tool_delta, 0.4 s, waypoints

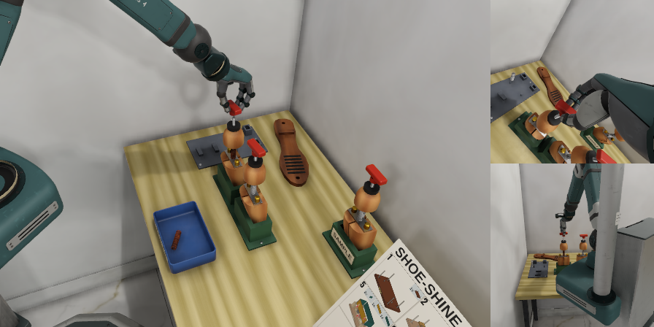R -6 612 842, -1 100 2, 84 0 55, 16, tips 15 30 124, 22 61 125, 4 60 126. Base. Camera 1687, 3 69 72, 100 -4 0

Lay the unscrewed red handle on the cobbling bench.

R510482492500500498485t500509498i500494498m500496498 B500500500
